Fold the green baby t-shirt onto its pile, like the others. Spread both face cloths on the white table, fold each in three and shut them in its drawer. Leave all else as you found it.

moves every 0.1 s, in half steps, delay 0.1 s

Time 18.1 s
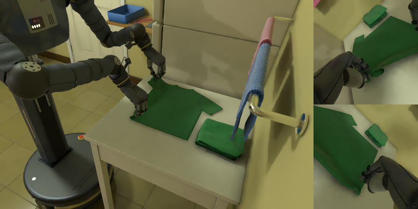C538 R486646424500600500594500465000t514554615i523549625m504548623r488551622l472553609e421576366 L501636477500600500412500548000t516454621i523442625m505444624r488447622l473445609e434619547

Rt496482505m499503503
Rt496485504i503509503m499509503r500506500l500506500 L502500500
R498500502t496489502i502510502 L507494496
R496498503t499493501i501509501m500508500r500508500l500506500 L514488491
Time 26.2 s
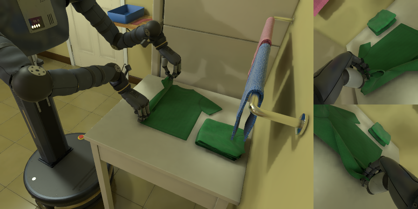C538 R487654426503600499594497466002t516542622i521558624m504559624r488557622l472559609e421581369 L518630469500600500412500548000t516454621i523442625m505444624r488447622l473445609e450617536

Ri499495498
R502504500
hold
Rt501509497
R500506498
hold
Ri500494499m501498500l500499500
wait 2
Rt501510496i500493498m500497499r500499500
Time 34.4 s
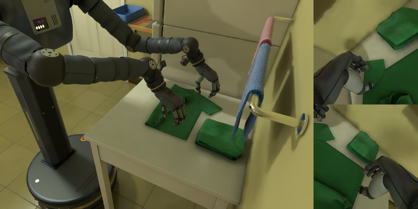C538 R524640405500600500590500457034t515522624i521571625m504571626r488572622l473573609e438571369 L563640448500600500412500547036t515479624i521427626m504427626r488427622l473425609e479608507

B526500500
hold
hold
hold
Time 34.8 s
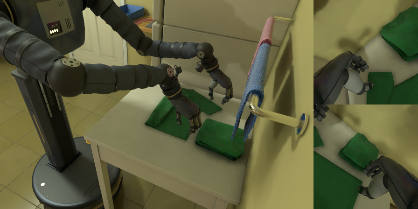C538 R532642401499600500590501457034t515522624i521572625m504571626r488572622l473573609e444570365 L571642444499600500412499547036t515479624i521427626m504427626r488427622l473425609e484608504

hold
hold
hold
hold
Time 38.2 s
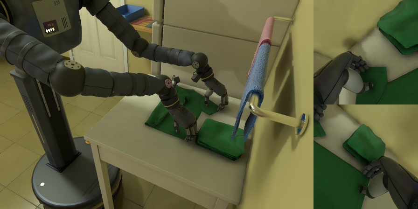C538 R531653401498600501590503456031t515524624i521570625m504570625r488570622l473573609e444577372 L570653444500600500410500543036t515479624i521428625m504428625r488427622l473425609e482610501

Rt501506499i500497499m500498499r500494500l500494500 L498506500t501493499i500503500m500502500r500507500l500506500
R498504500t501511498i500495499m500497499 L498506502t501487498i500506499m500504499r500506500
R496504501t501516496i500492498m500496499l500496500 L496506503t502482496i500509498m500505499r500504500l500504500
Rt501514496i499493498m500496499r500498500 L495506503t501485496i500509498m500505499r500503500l500503500
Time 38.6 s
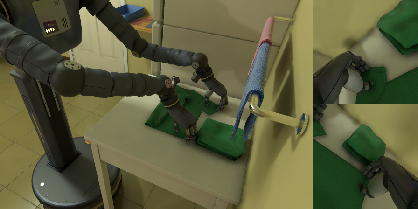C538 R530654402498600501590503456021t516531623i521566625m504568624r488565622l472567609e444577371 L569653444501600499410501543025t515471623i521431625m504430625r488433622l472431609e482610501

R498502500t501510497i499494499m500496499r500498500l500497500 Lt501490497i500507499m500504499r500503500l500503500
R498504502i500496500m500497500r500497500 L496504503t500494498i500505499m500504499r500504500l500504500
R496502503t500503499i500497500m500497500 L496504503m500503500
R496502501t500503499i500496499m500497500r500497500l500498500 L496506503i500503500m500503500r500503500l500503500
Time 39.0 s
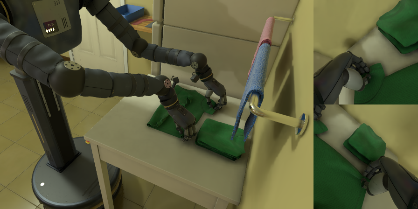C538 R530654402498600501590503456004t517542620i521560623m504563624r488562622l472564609e444578371 L569653445500600500410501543005t516458620i521440623m504435624r488437622l472434609e481611502

R498504500t500503499l500497500 L496506503t500498500l500502500
R498504500m500498500r500498500 L495506503t500498500i500503500m500502500r500502500l500502500
R496504503t500504499 Lt500497500m500502500r500502500l500502500
Ri500497499r500499500l500499500 L496508503i500503499m500503500r500502500l500502500
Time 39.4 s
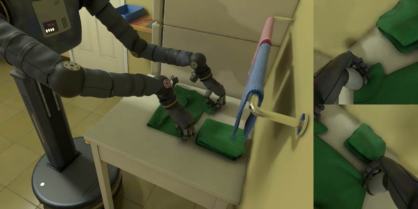C538 R529654402498600501590502456001t517543620i520559623m504560623r488560622l472561609e444578371 L568653445501600499410501543002t516457620i521442623m504438624r488439622l472437609e481611503

R496504501i500496499m500499500r500499500l500499500 L496508503t500496499i500504499r500502500l500502500
R496506501r500499500 L496508503m500502500r500502500l500502500
Rt500504499m500499500r500499500 L495510503t500496499
R496504503i500495499r500499500l500499500 Li499505499m500502500r500502500l500502500
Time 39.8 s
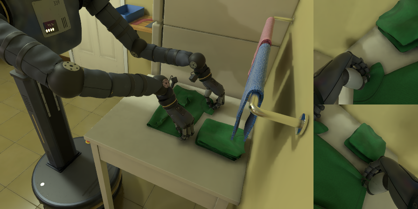C538 R529654402498600501590502456001t517544620i521559623m504559623r488559622l472560609e444578370 L568653445501600499410501543000t516456620i521442623m504441624r488442622l472440609e480612503

Rm500499500r500499500 L495510503
R496506501t500505499m500498500r500499500l500499500 Lt500495499
R496506501500500502500i500494499r500499500l500499500 L495510503i500506499m500501500r500501500
Rr500499500 Lt501494498m500501500l500501500
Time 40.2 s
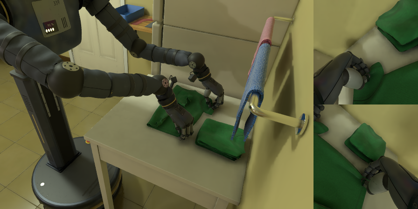C538 R528654403498600501590502456000t517544621i521559624m504559624r488557622l472559609e444578370 L567653445501600499410501543000t516456621i520442624m504442624r488443622l472441609e480612503

R498506502t500506498m500498500r500498500l500498500 L496512503i500507498m500502500r500502500l500502500
R498506502i500493498 Lt501493498i500508498m500502500
Rm500498500r500498500
Rt500507497m500498499 Lt500493497m500502500r500501500l501501500
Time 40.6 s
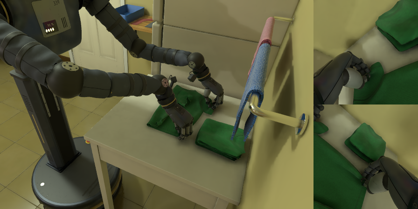C538 R528654403498600501590503455000t517544621i521558624m504558624r488555622l472557609e444578370 L567653446501600499410501543000t516456622i521442625m504444624r488445622l472443609e480612504

Ri499493498l501499500 L498512502t500492497r500502500l501502500
Rm500498499 L498510502i499509497m500502499
hold
Ri500492498
Lt501491496m500501500
Rr500499500
Rt500508497l500499500
Rm500498500 L498508502
R498502502t500509497 L496498503
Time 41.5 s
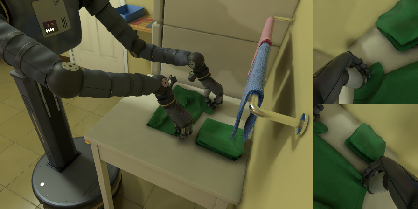C538 R528654403498600501590503455000t517543621i521558625m504557624r488554622l473556609e444578370 L566653445501600499410501543000t516456622i520442625m504445624r488447622l473445609e480612504

R498498502 L496484503
R498494500i499492497m501497499r500499500 L495472503
R498490500l500499500 L493468504
R498488500i499491497 L489468506
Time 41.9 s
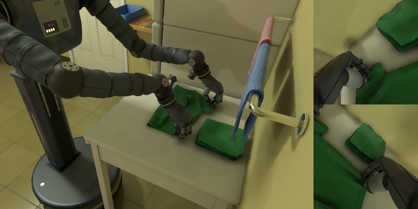C538 R527653403497600501590503456000t516543622i521558625m504556624r488553622l473555609e444577369 L565649446500600500410500543000t516456622i520442625m504445624r488447622l473445609e480612505

R496488503 L487468507
R496488503 L483472507
R496490501t500510496 L480474510
R494490501 L478476513
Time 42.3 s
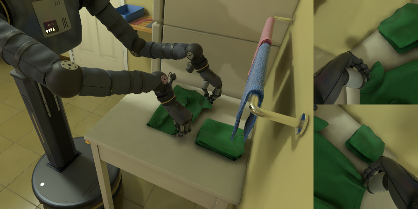C538 R527650403497600501590503456000t516543622i521558625m505556624r488553622l473554609e444575368 L562643448500600500410500543000t516456622i520442625m504445624r488447622l473445609e479613508

R493492504 L476476511
R493492504 L476478511
R493492504 L474480513
R493494504 L473482516
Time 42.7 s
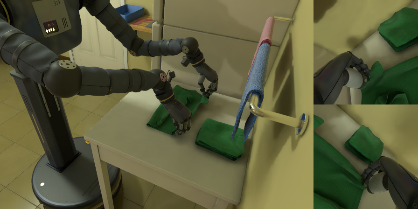C538 R525649404497600501590503456000t516543622i521558625m505556624r488553622l473554609e443575367 L557638451500600500410500543000t516456622i520442625m504445624r488447622l473445609e477614512

R493494506 L470486514
R493494506 L468490515
R493496504 L469492517
R492498502 L471492516
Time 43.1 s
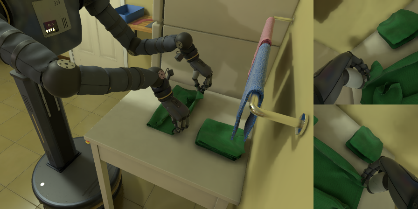C538 R524647405497600501590503456000t516543622i521558625m505556624r488553622l473554609e443574366 L551635453500600500410500543000t516456622i520442625m504445624r488447622l473445609e474615516

R493498504 L470496514
R493498504 L468500515
R493500504 L469502517
R493500504 L471506516
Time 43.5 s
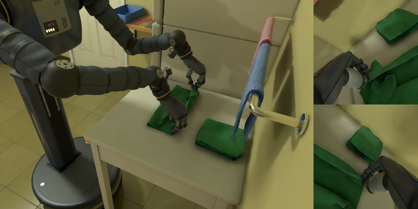C538 R522647406497600501589503455000t516543622i521558625m505556624r488553622l473554609e443574365 L544634457500600500410500543000t516456622i520442625m504445624r488447622l473445609e469617522

R493502504 L472510514
R495504503 L474512513
R495504503 L476514513
R495504503 L478516511
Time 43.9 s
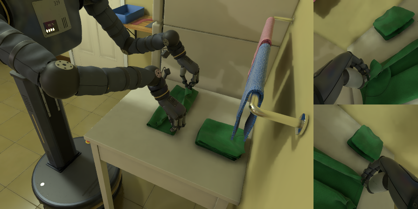C538 R521647406497600501590503456000t516543622i521558625m505556624r488553622l473554609e442574365 L538636460500600500410500543000t516456622i520442625m504445624r488447622l473445609e465618525

R495506503 L480518510
R495506503 L484522509
R495508503 L485524507
R496508501 L487526507
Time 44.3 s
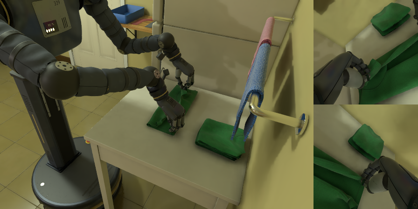C538 R520649407497600501590503456000t516543622i521558625m505556624r488553622l473554609e442575365 L534641463500600500409500543000t516456622i520442625m504445624r488447622l473445609e459620529

R498508500 L489526504
R498510500 L493528504
R498510500 L496528503
L498518500
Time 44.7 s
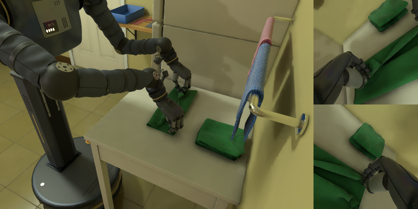C538 R519651407497600501590503456000t516543622i521558625m505556624r488553622l473554609e442576365 L532647464500600500410500543000t516456622i520442625m504445624r488447622l473445609e456621530

hold
hold
hold
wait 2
R500500500502500502500
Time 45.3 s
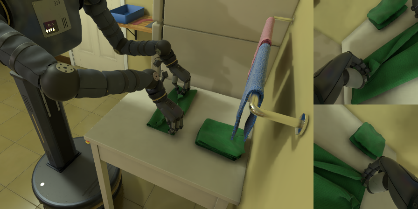C538 R519651407497600501590503456000t516543622i521558625m505556624r488553622l473554609e442576365 L531648464500600500410500543000t516456622i520442625m504445624r488447622l473445609e455621530

Rt500509497i500492497 L498500500502500502500t500493498i500508498
R500500500501500504500t500507498i500493498 Lt500495498i500507498
R498502502501500504500t500506498m500498500 L498502500500500502500t500496499i500506498m500500501
R498500502503500504500t500503499i500495498m500499500r500501500l500502500 L498502502501500504500t500499500i500504499m500499501r500499500l499499500
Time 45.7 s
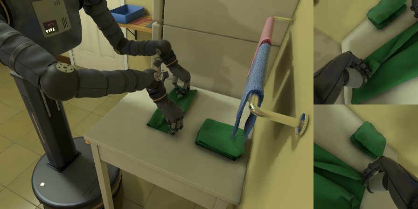C538 R519651407495600503589506456000t516543622i521557625m505556624r488553622l473554609e442576365 L531648464499600500410499543000t516456622i521443625m504445624r488447622l473445609e456621530

R496500501503500505500t499495501i500500499m500502501r500505500l500506500 L498500502503500504500t499506502i500499500m500495501r500494500l499494500
R496500501503500505500t499491502i500503500m500504500r500508500 L496498501503500504500t499511502i500497500m500494501r500492500l500494500
R496502503503500505500t499489502i500505501m499505501r500508500l500506500 L494500501i500496500l500494500
R496500503503500505500t499491501i500505501m499505500r500506500l500506500 L495500503503500504500t500510501i500494500m500495500r500493500l500493500
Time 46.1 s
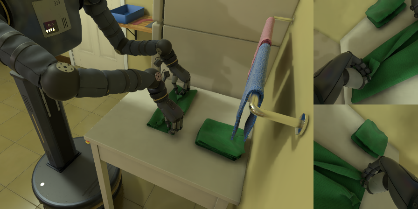C538 R518651408491600505589510456006t515537624i521558625m504559625r488559622l473560609e442576365 L530648464496600502410496543007t515463624i521441625m504440625r488441622l472440609e456621530

R495500503503500505500i500504500m500504500r500504500l500505500 L495500503503500504500t500505500i500497500m500497500r500496500l500495500
R493500504503500505500t500498500 L495500503501500504500t500504500i500496500m500496500r500496500l500495500
R491500504503500505500 L493500504501500506500t500503500i500497500m500497500r500497500l500496500
R487500507501500504500 L491498506503500505500
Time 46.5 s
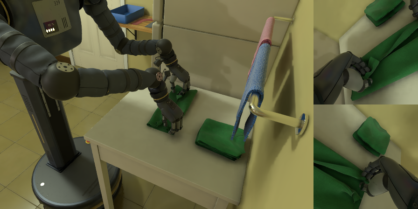C538 R517651409487599507589515456017t515531624i521563625m504563625r488564622l473565609e442576365 L529649465494600503410493542019t515470624i521436625m504436625r488435622l472434609e457620530

R483500507501500504500 L489496506503500505500t500502500i500498500m500498500r500498500
R482500510503500505500 L487498507503500505500
R482500510503500505500 L487496507503502505500t500502500i500498500m500498500r500498500l500498500
R482500510 L489494504501504504500
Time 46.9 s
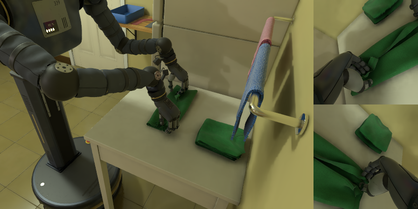C538 R513651411483598509588519456018t515531624i521563625m504563625r488564622l473565609e442576365 L526648467489599506410487543024t515473624i521433625m504433625r488433622l472431609e457620531

R483498507501498504500t500498500i500502500m500502500r500502500l500502500 L491492504500508500500t500502500i500498500m500498500r500498500
R485494505500494500500 L490486502500510498500
R486488501499488494500t500497500i500503500m500503500r500503500l500503500 L490480500497512496500t500502500i500498500m500498500r500498500l500498500
R483480497498486492500 L492476500497512496500
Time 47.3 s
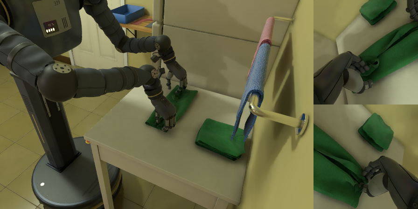C538 R509650412484598508590518461022t515529624i521565625m504565625r488566622l473567609e440575362 L524645467490599506414489549028t515475624i521431625m504431625r488431622l472429609e457619534

R482472493496486493500t500497500i500502500m500503500r500503500l500503500 L491470498498512498500t500502500r500498500
R484468491496486493500 L493468495500512498500i500499500m500499500r500499500
R484468489498488492500t500497500i500502500m500502500r500502500l500503500 L493468495500510498500t500502500i500499500m500499500r500499500l501498500
R484468489499488494500 L493470497498510498500i500499500m500499500
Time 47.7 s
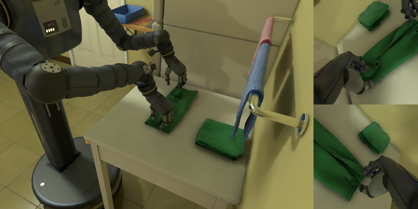C538 R506644410489599504595512470027t515526624i521568625m504568625r488569622l472570609e437571355 L522638467493600506418491556031t515476624i521430625m504430625r488429622l472428609e459617535

R485468489497490495500t500498500i500502500m500502500r500502500l500502500 L495470497498510498500i500499500m500499500r500499500
R488472490497492495500 L495472497498508498500i500499500m500499500
R490476492499492496500 L497476496500506498500
R494486493 L497486496
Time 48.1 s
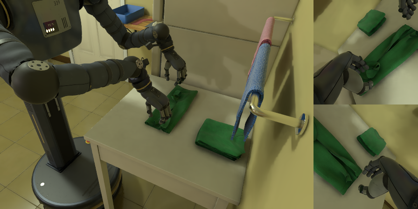C538 R503637408493600502597507476030t515524624i521569625m504570625r488570622l472572609e435567350 L522632466495600505422493562033t515477624i521429625m504429625r488428622l473426609e461615536

hold
L500500500
hold
hold
hold
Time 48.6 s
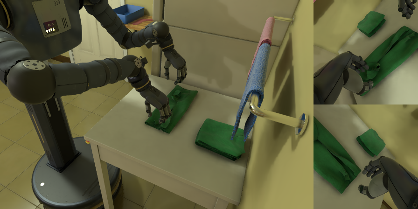C538 R503637408493600502597507477031t514524624i521569625m504570625r488571622l472572609e434567350 L522632466495600505422493562033t515477624i521429625m504429625r488428622l473426609e461615536

R491496494500496500500 L498500490500506500500
R483494485500494498500 L496500480500512500500t500501500
R477492478500492498500 L495500475500514500500
R472492475500490498500i500501500l500501500 L494500473500516500500
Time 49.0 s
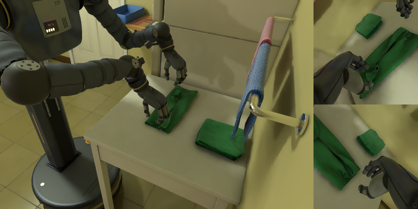C538 R500636405494600502598506481031t515524624i521570625m504570625r488571622l472572609e431565346 L521632462495600505426493567034t514478624i521429625m504429625r488428622l473426609e463615535

R470490473500490498500 L492500471498518500500
R468490474500488498500 L494500469498520500500i500499500m500499500r500499500l500499500
R467488470500486498500 L493500467500520500500
R465488468500486500500t501499500r500501500 L491500465500522500500t501501500
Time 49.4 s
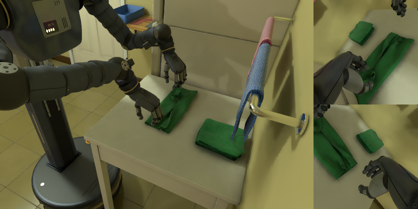C538 R493633399496600501599504490031t514524624i521570625m504570625r488571622l472573609e423563338 L520632455496600506437493577035t514478624i521428625m504428625r488428622l473426609e466615532

R462488465500488500500 L491502463500524500500
R460488465502486498500 L491502463500524500500l500499500
R460486465502486498500 L490504461498526500500
R460486465500486498500t500499500m500501500l500501500 L490504461498526500500t500501500i500499500m500499500r500499500
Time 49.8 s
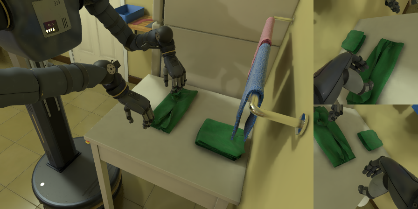C538 R485631391497600501600503500032t515523624i521570625m504570625r488571622l472573609e412559330 L518632447497600506453493588036t515479624i521428625m504428625r488427622l473425609e470614527

R463486467500486498500 L492504461500528500500
R465488466500486498500 L490504461500528500500
R465490468500488498500 L490504459500528500500
R466490472500488498500i500501500 L490504459498528500500r500499500l500499500
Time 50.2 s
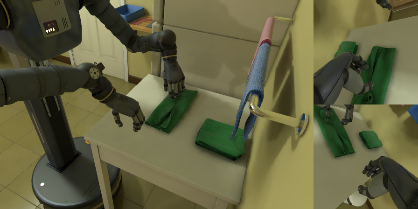C538 R477628384499600500599501511033t515522624i521570625m504571625r488571622l472574609e400556324 L516633438498600507473493596038t515480624i521427625m504427625r488426622l473425609e474614521

R470490473500488500500 L490506461498528500500
R475490477500490500500 L491508463500528500500t500501500i500499500m500499500
R478492480500492500500 L491506463500530500500
R480494484500494500500 L489506466500530500500l500499500
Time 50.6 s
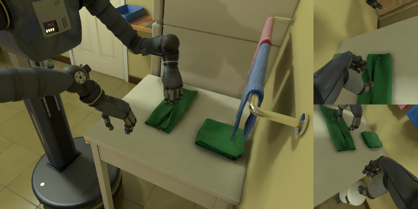C538 R471626379500600500598500518034t515522624i521571625m504571625r488571622l472574609e391553322 L513635430500600507495493600039t515480624i521426625m504426625r488426622l473424609e478613514

R490496490500496498500 L489508467498528500500
L489508467498526500500
L492510469500524500500
L492512471500524500500
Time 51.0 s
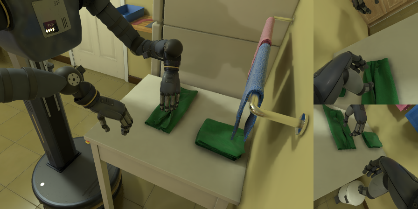C538 R470625377501600500598500520034t515522624i521571625m504571625r488571622l472574609e388553321 L511637422501600507515493599039t515480624i521426625m504426625r488426622l473423609e480611508

L492516473500524500500
L491520475500524500500
L492522479500522500500
L492524479498520500500
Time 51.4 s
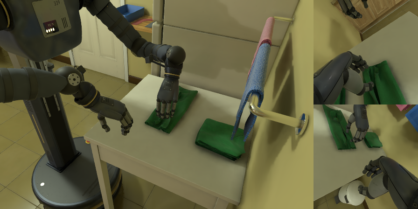C538 R470625377501600500598500520034t515522624i521571625m504571625r488571622l472574609e388553321 L510640418502600507531493595039t515480624i521426625m504426625r488426622l473423609e482610503

L494522481498518500500
L495520485500516500500
L495518485500514500500
L496518489500512500500
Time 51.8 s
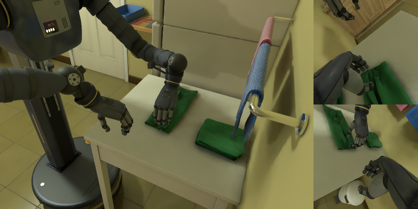C538 R470625377500600500598500520034t515522624i521571625m504571625r488571622l472574609e388553321 L508646413503600506544493589039t515480624i521426625m504426625r488426622l473423609e482610498

L497510495500508498500
hold
L500498500500500500500
hold
Le495504495
